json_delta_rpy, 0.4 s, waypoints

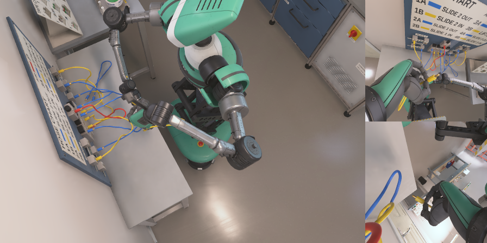R 392 135 961, 44 86 -26, -83 28 -49, 0, tips 18 37 107, 19 52 109, 6 45 63, -10 43 56, -22 42 51. L 388 155 1285, -26 -78 -57, -79 -17 59, 0, tips 17 -39 107, 22 -54 108, 6 -46 62, -10 -43 56, -22 -42 50. Base. Camera 428 619 2209, -15 -33 -93, -88 47 -2

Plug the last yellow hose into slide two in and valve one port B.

{"right": {"position": {"x": 23.9, "y": -77.0, "z": 37.4}, "rotation": {"roll": -12.2, "pitch": -24.1, "yaw": 8.1}, "thumb": {"thumb_x": 3.0, "thumb_y": 22.7, "thumb_z": -15.5}, "index": {"index_x": 4.9, "index_y": -22.0, "index_z": -18.0}, "middle": {"middle_x": 0.0, "middle_y": 0.1, "middle_z": 0.1}, "ring": {"ring_x": -0.1, "ring_y": 0.2, "ring_z": -0.1}, "little": {"little_x": 0.4, "little_y": 0.0, "little_z": -0.1}}, "left": {"position": {"x": 41.9, "y": 2.8, "z": -106.8}, "rotation": {"roll": 0.4, "pitch": 8.1, "yaw": 17.9}, "thumb": {"thumb_x": 3.5, "thumb_y": -19.0, "thumb_z": -12.5}, "index": {"index_x": 1.6, "index_y": 17.8, "index_z": -12.3}, "middle": {"middle_x": 0.0, "middle_y": 0.0, "middle_z": 0.1}, "ring": {"ring_x": -0.1, "ring_y": -0.1, "ring_z": 0.6}, "little": {"little_x": 0.4, "little_y": 0.0, "little_z": -0.1}}, "base": {"forward": -0.1, "left": 0.0, "turn_left": 0.0}}
